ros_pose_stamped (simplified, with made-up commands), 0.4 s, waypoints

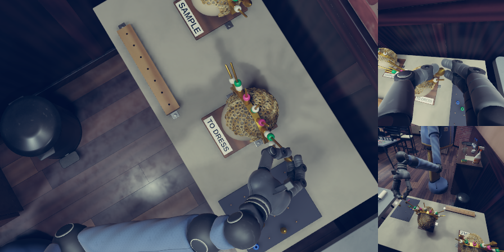R 597 -992 350, 57 -52 -63, -77 -60 -20, 7, tips 0 -16 176, 15 10 175, -15 17 178. Base. Camera 574 -758 1520, 9 1 -100, -2 -100 -1
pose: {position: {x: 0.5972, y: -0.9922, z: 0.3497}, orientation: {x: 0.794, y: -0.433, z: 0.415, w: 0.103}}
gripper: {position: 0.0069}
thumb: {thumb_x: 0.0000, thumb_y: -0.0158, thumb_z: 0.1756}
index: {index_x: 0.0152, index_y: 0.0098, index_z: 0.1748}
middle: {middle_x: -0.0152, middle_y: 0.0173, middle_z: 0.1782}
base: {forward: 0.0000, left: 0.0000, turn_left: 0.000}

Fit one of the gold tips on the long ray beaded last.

pose: {position: {x: 0.6020, y: -0.9949, z: 0.3474}, orientation: {x: 0.795, y: -0.429, z: 0.415, w: 0.106}}
gripper: {position: 0.0000}
thumb: {thumb_x: 0.0000, thumb_y: -0.0077, thumb_z: 0.1718}
index: {index_x: 0.0152, index_y: 0.0103, index_z: 0.1747}
middle: {middle_x: -0.0152, middle_y: 0.0048, middle_z: 0.1737}
base: {forward: 0.0000, left: 0.0000, turn_left: -0.001}
